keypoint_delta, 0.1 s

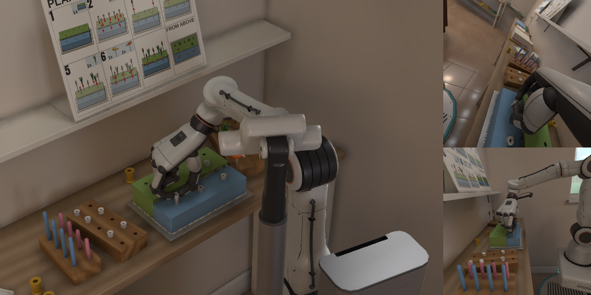R -121 1208 1473, -4 100 -4, -89 -6 -44, 1, tips 24 51 154, 26 81 156, 9 65 89, -15 61 79, -31 59 72. Base. Camera 1292, 0 58 81, 100 0 0

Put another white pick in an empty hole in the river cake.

R500514499496499499504499503t501505497i501494497m500500500r500501500l501500500 B500500500
